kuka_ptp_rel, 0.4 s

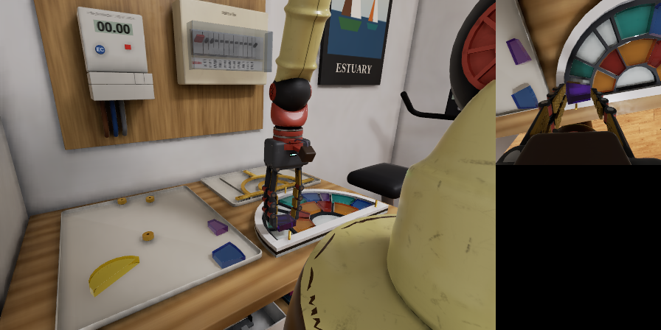R joints 37 5 45 108 2 21 -8, 358 -245 69, 0 1 -100, -50 -86 -1, 52. Torso joints 292. Base. Camera 92 251 361, 57 -76 -30, -80 -60 0

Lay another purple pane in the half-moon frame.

PTP_REL {A1 0.48, A2 1.25, A3 0.87, A4 -0.63, A5 -0.20, A6 -1.43, A7 0.93}
GRIP(47.4)
